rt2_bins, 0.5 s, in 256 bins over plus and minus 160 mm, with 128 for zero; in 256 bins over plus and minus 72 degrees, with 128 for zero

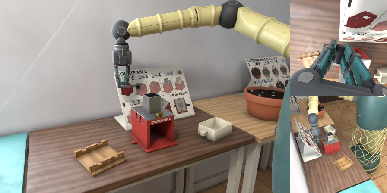R 836 54 233, 2 2 -100, -50 -87 -2, 20. Base. Camera 57 620 469, 71 -64 -30, -67 -74 -1

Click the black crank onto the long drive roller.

0 61 43 133 128 129 73 255 128 128 128
